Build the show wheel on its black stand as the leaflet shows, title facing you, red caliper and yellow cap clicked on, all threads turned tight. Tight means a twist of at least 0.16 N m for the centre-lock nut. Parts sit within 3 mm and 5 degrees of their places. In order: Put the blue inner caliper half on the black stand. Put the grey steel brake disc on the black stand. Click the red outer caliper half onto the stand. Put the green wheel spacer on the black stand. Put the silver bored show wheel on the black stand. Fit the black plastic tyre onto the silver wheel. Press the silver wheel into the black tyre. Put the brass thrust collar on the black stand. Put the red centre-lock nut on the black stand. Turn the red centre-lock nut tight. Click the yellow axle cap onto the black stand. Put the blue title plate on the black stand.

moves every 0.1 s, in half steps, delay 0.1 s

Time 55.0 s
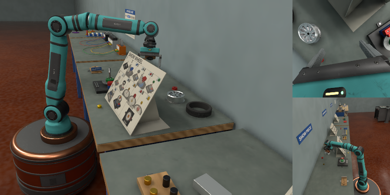C524 R511598573498596471400499505110

R627532420484472497500
R624540423484474496500
R619554425484474497500
R608566432486478497500
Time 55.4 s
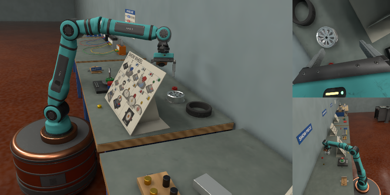C524 R529603562503594465400500492110

R582574449488482497500
R553570467492488497500
R525548484
hold
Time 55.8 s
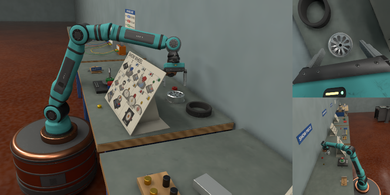C524 R544614553507591459402500482110

R500508498
hold
hold
hold
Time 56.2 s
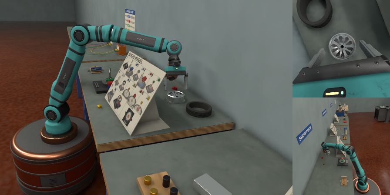C524 R545617552508591459402500481110

hold
hold
R496496497
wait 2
R496512497
R498528498
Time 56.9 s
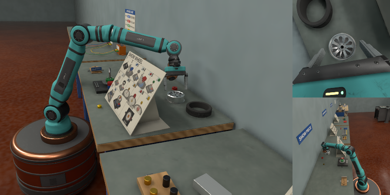C524 R545617552508591459402500481110

R498542498
R498544500
R496542499
R496534499
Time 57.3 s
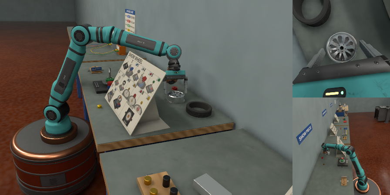C524 R546624552508591459402500481110

R496524499
hold
hold
R498498500500500500478
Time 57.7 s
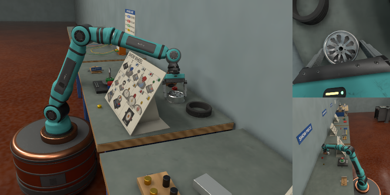C524 R545628552508591459402500481110

hold
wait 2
R498494500
R498480500
R498462500
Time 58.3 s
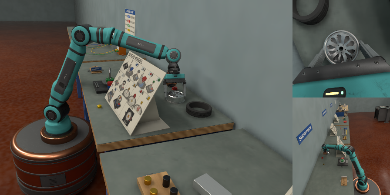C524 R545628552508591459402500481101

R496446499
R496440501
R496450501
hold
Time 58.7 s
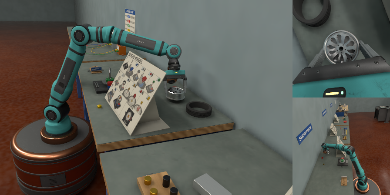C524 R545622552508591459402500481101

hold
hold
hold
R480466506498502500500
R460440515498504500500
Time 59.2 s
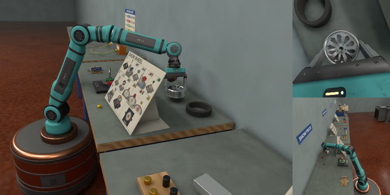C524 R545620552508591459402500481101

R427420528498508500500
R403418538500510500500
R384426546500512500500
R376434551500514500500
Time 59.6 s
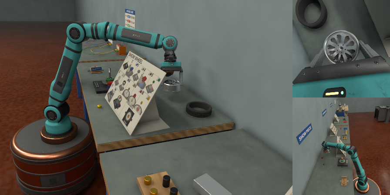C524 R537610555507590458401500484101

R371442554498516500500
R368448554498516500500
R366452552500516500500
R365456553500514500500
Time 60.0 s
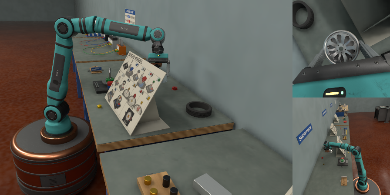C524 R517601564504590457400500492101

R364460554500514500500
R364462554500516500500
R363464555500516500500
R364466556500516500500
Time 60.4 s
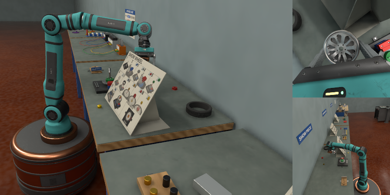C524 R496595572500590457400500500101

R363470555498516500500
R362472556498516502500
R361476557500516502500
R362480556500516502500
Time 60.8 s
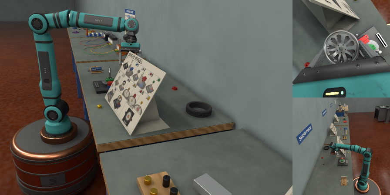C524 R474591581497590456400500509101

R365488555500516500500
R373498551500514500500
R403514539500512500500
R437526525
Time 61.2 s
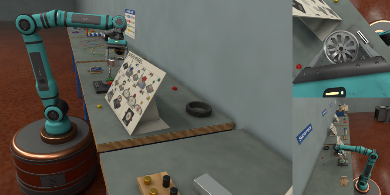C524 R453590589493590456401500517101

R470524514
R487514507
hold
hold
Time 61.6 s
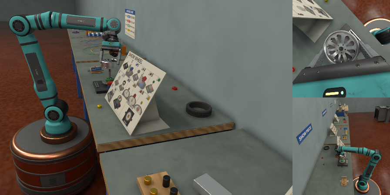C524 R445594592491590457402500520101

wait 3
R498496502
hold
hold
R498496502
R498498502502500500500
R498500502
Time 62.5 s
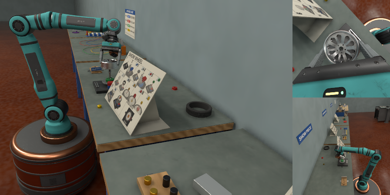C524 R445594593491590457402500520101

R498504502504500499500
R498508502
R498510500
R498508500
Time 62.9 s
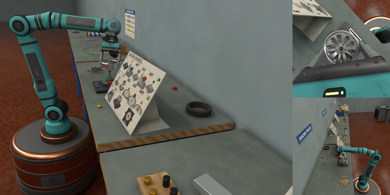C524 R445596593491591459402500520101

hold
hold
hold
hold
R498516500
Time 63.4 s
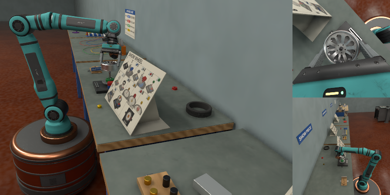C524 R445597593491591459402500520101

R498538500
R498560500
R498564500
R498554502
